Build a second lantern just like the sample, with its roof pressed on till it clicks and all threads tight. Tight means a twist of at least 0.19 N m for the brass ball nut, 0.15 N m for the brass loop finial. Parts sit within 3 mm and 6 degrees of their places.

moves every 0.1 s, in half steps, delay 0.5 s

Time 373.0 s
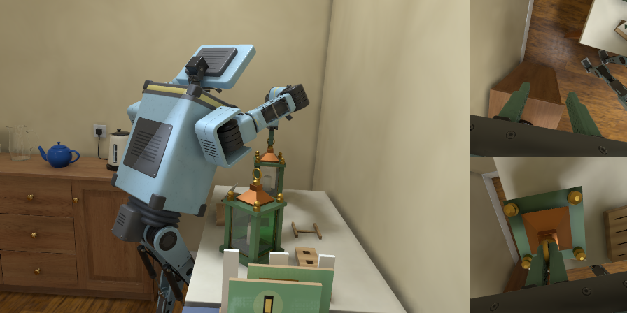C514 R548587677500600501480501402005e560522601 L457563748500600500502500400055e390538726

R500502500500420500528
R500502500500396500500e514522499
R500500500500386500500
R500500500500386498500
R500502500500386498500e510522503
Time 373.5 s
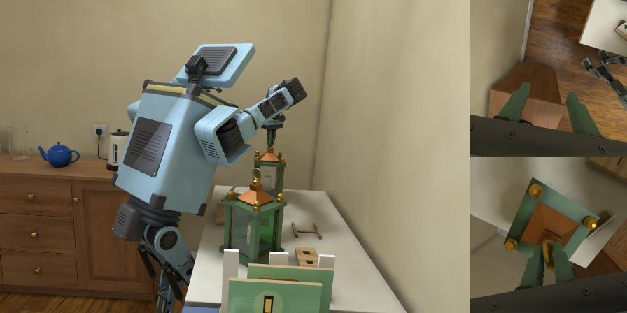C514 R549587677500600501428501430029e559520601 L457564748499600500502500400055e390538726

R500500500498386500500
R500498500498384500500e506514501
R500500500500384500500
R500500500500384498500
R500502500500386498500e506514499
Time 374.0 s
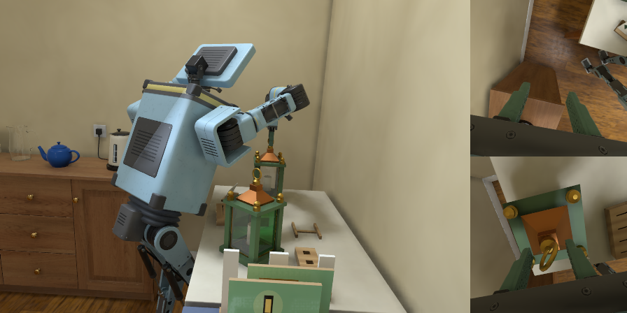C514 R549587677500600501507501400050e562525601 L457564748499600500502500400055e389538726

R500500500500386500500
R500498500498386500500
R500498500500394500500e504514502
R498502500500414500460
R500500500500474498460
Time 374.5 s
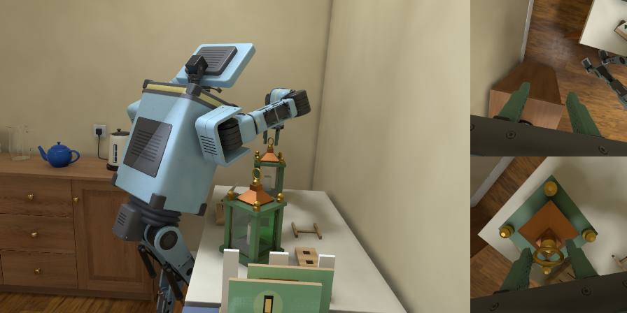C514 R549587677500600501595500468050e564531601 L457564748499600500502500400055e390538726

R500504500500536500460
R500500500500580500465e496486498
R500500500500604500500
R500500500500614500500e492478501
R500500500500614500500
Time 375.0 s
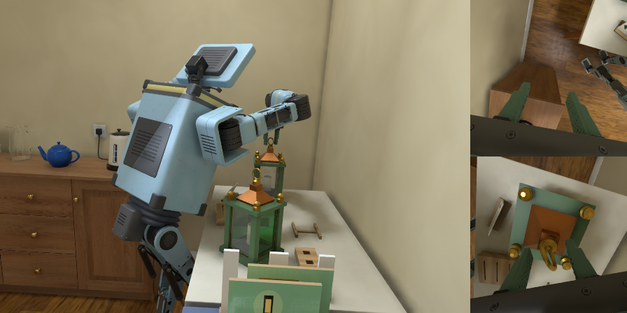C514 R549587677500600501585499553042e565534601 L457564748499600500502500400055e390538726

R500500500500614500500
R500500500502616500500e496482498
R500500500502616500500
R500500500500614500500e490476499 Le500498498
R502500500500614500500
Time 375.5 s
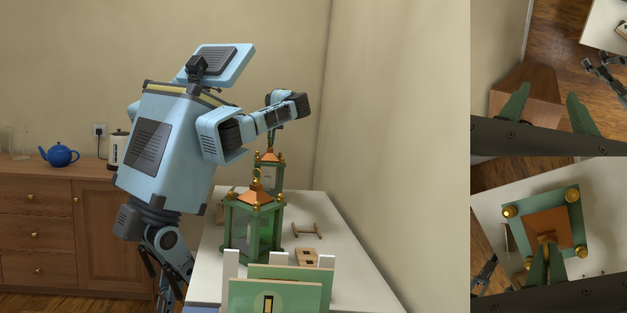C514 R549587677500600501596500473005e564530601 L457564748499600500502500400055e390538726

R500500500500616500500e488476499
R500500500502616500500
R500500500502614500500
R502500500502604500500e488478499
R502500500500590500500
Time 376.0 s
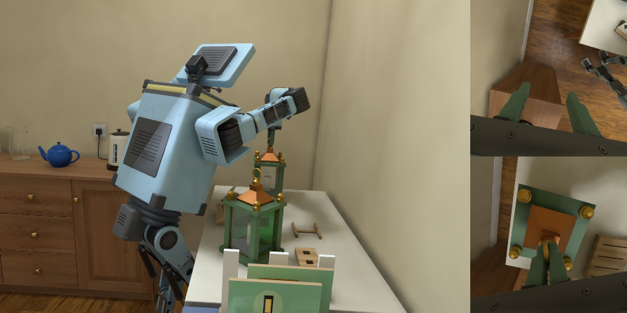C514 R549587677500600501523501403005e562525601 L457564748499600500502500400055e389538726

R502500500500554500500
hold
hold
hold
R500500500500474498540
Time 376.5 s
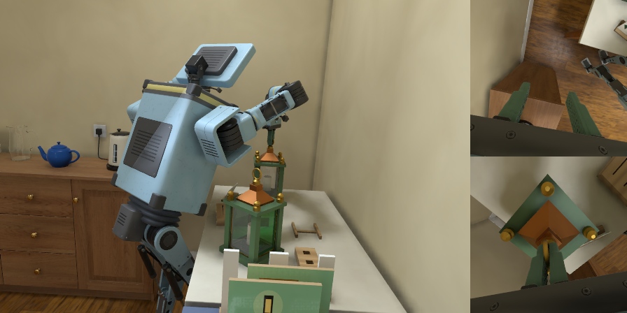C514 R549587677500600501430501429005e559519601 L457564748499600500502500400055e389537726

R500500500500444498540
R500500500500416500540e508514501
R500500500500396500528
R500500500500386500500e510518501
R500500500500384498500
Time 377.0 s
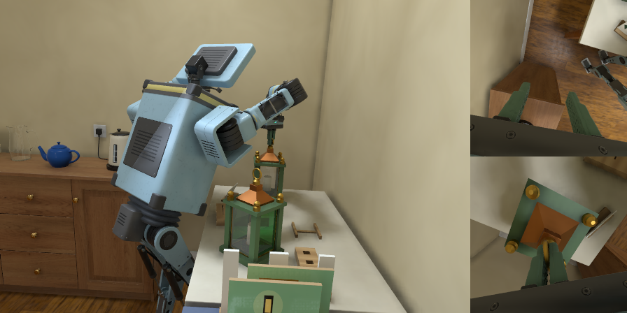C514 R549587677500600501419500441005e558519601 L457564748499600500502500400055e389537726

R500500500500386498500
R500502500500386500500e510522503
R500500500498384500500
R500500500500384500500e506514501
R500502500500386500500
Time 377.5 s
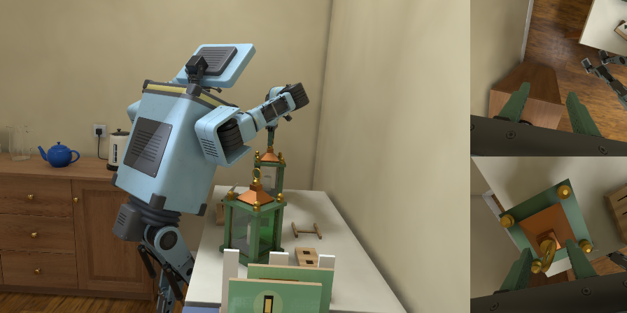C514 R549587677500600501485501401050e561523601 L457564748499600500502500400055e389537726

R500498500500386498500
R500498500500386498500e505518506
R500502500498386498500
R498502500498396500500e502512504
R498502500500410500500
